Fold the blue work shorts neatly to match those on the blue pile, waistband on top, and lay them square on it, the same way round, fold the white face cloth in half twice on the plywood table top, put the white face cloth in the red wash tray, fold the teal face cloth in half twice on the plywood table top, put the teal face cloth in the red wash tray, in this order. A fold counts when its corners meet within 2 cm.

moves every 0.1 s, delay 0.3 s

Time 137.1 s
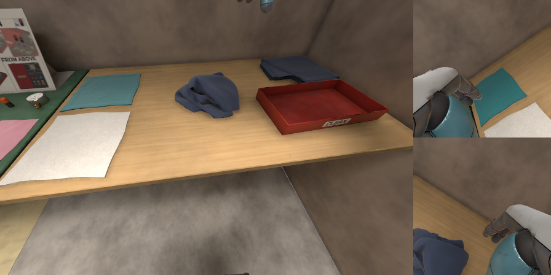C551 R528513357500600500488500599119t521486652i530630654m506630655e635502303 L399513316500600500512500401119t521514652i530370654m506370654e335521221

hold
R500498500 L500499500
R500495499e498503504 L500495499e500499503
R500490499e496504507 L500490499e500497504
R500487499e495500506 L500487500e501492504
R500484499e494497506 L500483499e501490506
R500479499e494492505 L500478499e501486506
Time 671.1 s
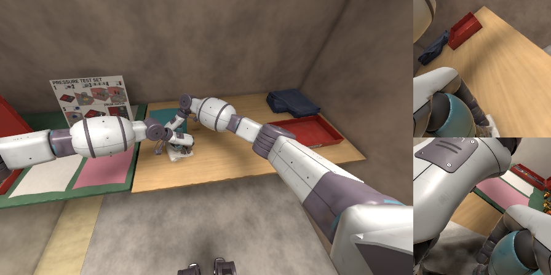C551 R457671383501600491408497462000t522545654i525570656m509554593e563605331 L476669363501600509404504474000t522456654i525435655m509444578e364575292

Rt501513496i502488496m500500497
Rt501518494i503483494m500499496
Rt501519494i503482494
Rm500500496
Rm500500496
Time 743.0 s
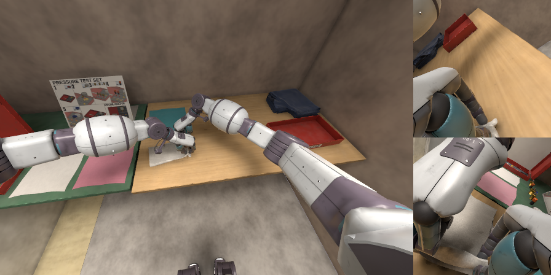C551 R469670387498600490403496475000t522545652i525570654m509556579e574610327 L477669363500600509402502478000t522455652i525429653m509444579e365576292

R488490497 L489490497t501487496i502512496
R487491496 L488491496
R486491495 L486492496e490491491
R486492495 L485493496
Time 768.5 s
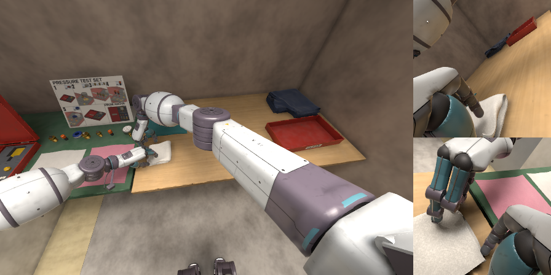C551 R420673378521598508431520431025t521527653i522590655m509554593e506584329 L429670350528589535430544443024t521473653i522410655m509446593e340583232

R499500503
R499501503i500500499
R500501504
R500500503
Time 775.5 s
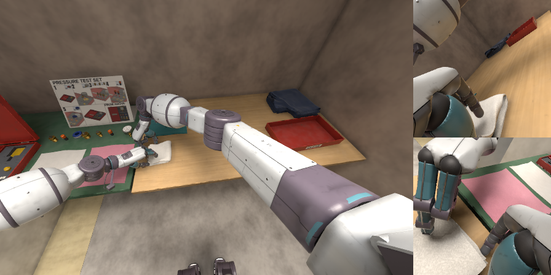C551 R420673377519598502418517445025t521527653i522589655m509554593e515588331 L429670349528589535430544443025t522473653i522410655m509446593e340583232

hold
R498497500
R495495500 Lt500501501
R495493500500500501500
R498493499499500502500
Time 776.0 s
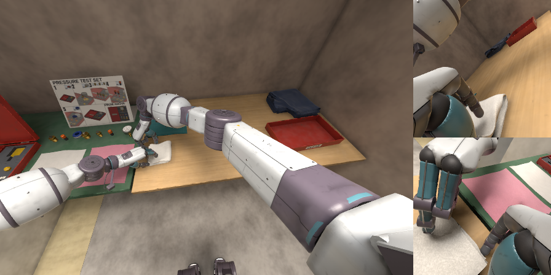C551 R420673377519598502418517445025t521527653i522589655m509554593e515588331 L429670349528589535430544443025t522474653i522410655m509446593e340583232

R500492500498501503500 Lt500501500
R500492500498501503500
R500492500498500502500
R499493500498500502500e504494504
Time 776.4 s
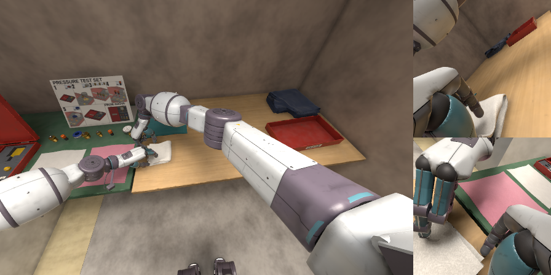C551 R418670377517598501418515445025t521527653i522589655m509554593e515587332 L429670349528589535430544443024t522473654i522410655m509446593e340583232

R499496500e504494504
R500499500e503498501
Re501500500
Lt500501500
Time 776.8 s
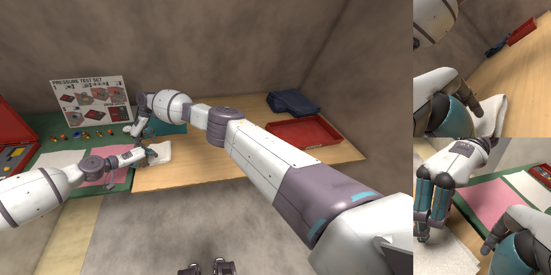C551 R418667377514599499417511445025t521527653i522589655m509554593e518586333 L429670349528589535430544443025t521473654i522410655m509446593e340583231

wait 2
L500499500
L499497499
L498494497t500501499
L498493496
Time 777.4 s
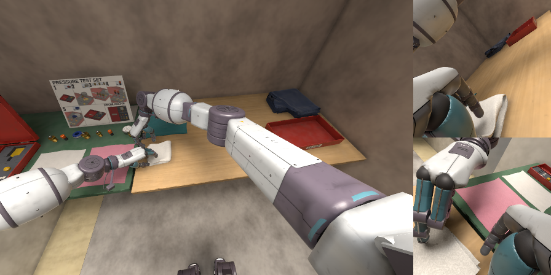C551 R418666377514599498417511445025t521527653i522589655m509554593e518586333 L429669349528589535430544443025t521473653i522410655m509446593e340583231

L497491495t500499500
R500500500 L496490494
L497490496
L499489499
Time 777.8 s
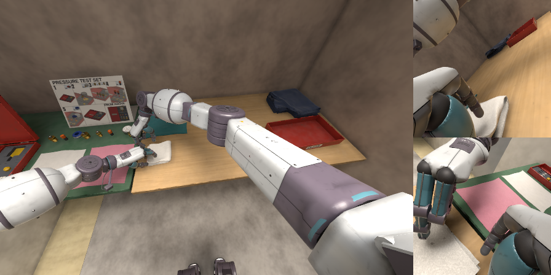C551 R418666377514599498417511445025t521527653i522589655m509554593e518586333 L429667348528589535430544443025t521474653i522410655m509446593e339581230

L501488502
L502487503
L503490504
L503493506
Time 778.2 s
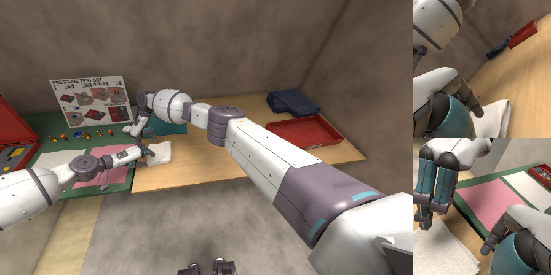C551 R418666377514599498417511445025t521527653i522589655m509554593e518586333 L428663347528589535430544443024t521473653i522410655m509446593e337577228

L504497507
L504500508
L503500507
L503500505
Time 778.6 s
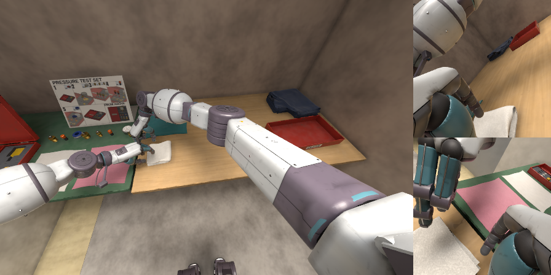C551 R418666377514599498417511445025t521527653i522589655m509554593e518586333 L428659348528589535430544443024t521473653i522410655m509446593e337574230

L502500503
hold
hold
hold
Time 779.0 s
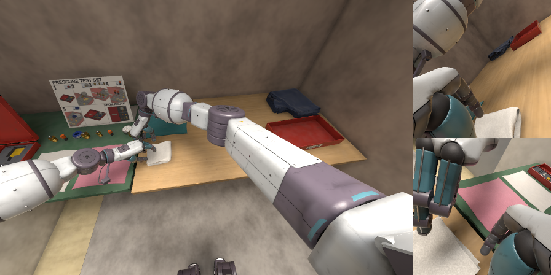C551 R418666377514599498417511445025t521527653i522589655m509554593e518586333 L430658351528589535430544443024t521473653i522410655m509446593e337575233

L500504499
L500509499
L500512499500499500500
L500511499
L500507499
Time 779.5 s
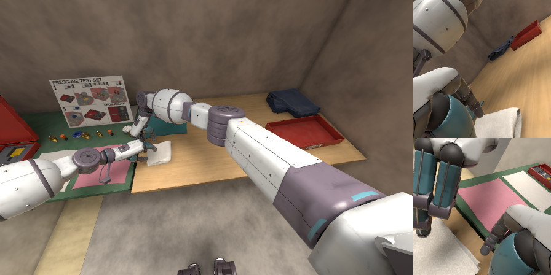C551 R418666377514599498417511445025t521527653i522589655m509554593e518586333 L430659351528589535430544443024t521473653i522410655m509446593e338575233

hold
L499500500
hold
hold
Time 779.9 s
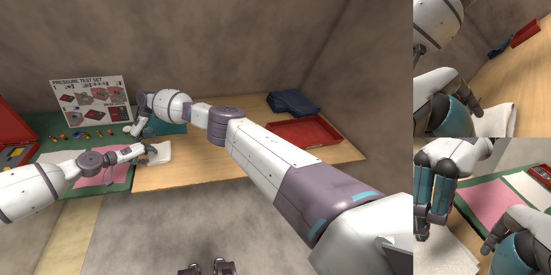C551 R418666377514599498417511445025t521527653i522589655m509554593e518586333 L430663351528589535431544443024t521473653i522410655m509446593e339578233

L500502500
L500503500e500497504
L500503500e501498505
L500502501e501501501
L501504500e501504500
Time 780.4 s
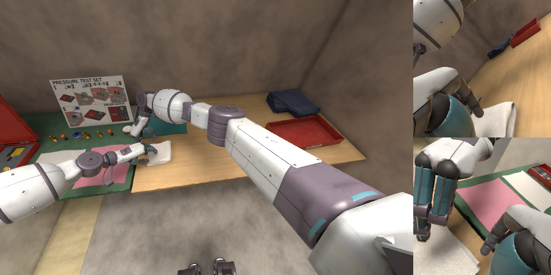C551 R418666377514599498417511445025t521527653i522589655m509554593e518586333 L430664351527589535431544443024t521473653i522410655m509446593e339579233

L500504500e501503501
L500503500e501502500
L500503500e501502500
L500504500e501503500
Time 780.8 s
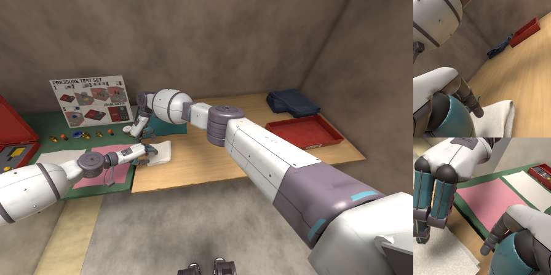C551 R418667377514599498417511445025t521527653i522589655m509554593e518586333 L430665351527589535431544443024t521473653i522410655m509446593e339579234

L500504500e501504500
L500503501500501501500e501503500
L500504500t500501500
L500503500500500500500
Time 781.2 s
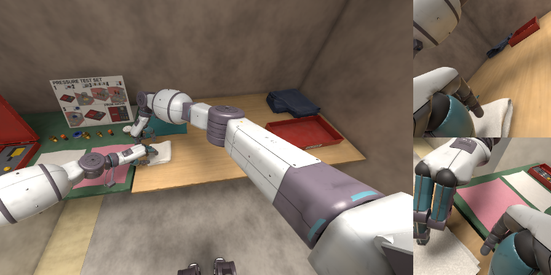C551 R418667377514599498417511445025t521527653i522589655m509554593e518586333 L430667351527589535431544443024t521473653i522410655m509446593e339580234

L500504500
L500504500
L500504500
L500504500
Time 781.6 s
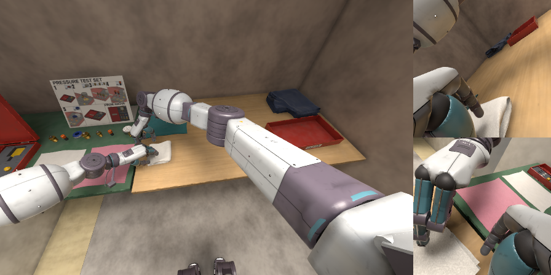C551 R418667377514599498417511445025t521527653i522589655m509554593e518586333 L430668351527590535430543443024t521473653i522410655m509446593e339581234

L500505500t501503500
L500500501
L501499501t501505501
hold
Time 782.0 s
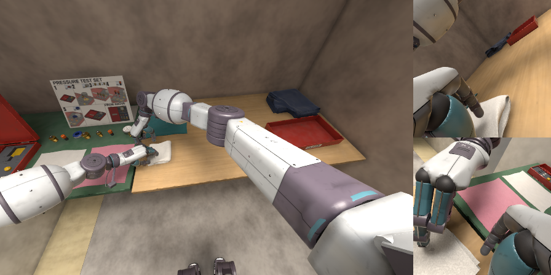C551 R418667377514599498417511445025t521527653i522589655m509554593e518586334 L430669351527590535430543443022t521471653i522410655m509446593e340582234

Lt500505501
hold
hold
hold
Lt500505501
